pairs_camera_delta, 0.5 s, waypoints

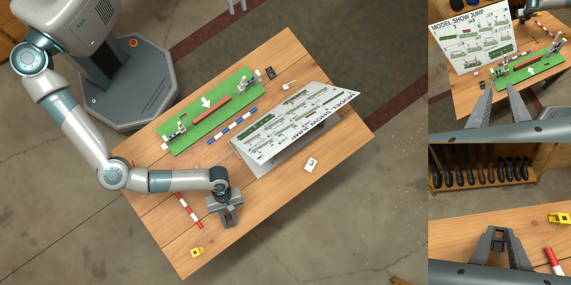R 61 308 1417, 18 72 67, -96 28 -4, 29. L 77 -442 1216, 20 71 67, -95 31 -5, 31. Base. Camera 2292, 1 -14 -99

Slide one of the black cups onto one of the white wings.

R: position x=-26 y=-130 z=-76 rotation rx=+0.0 ry=-3.2 rz=-21.9 grip=-29 | L: position x=+0 y=+0 z=+0 | base forward=+0 left=+0 turn_left=+0.0
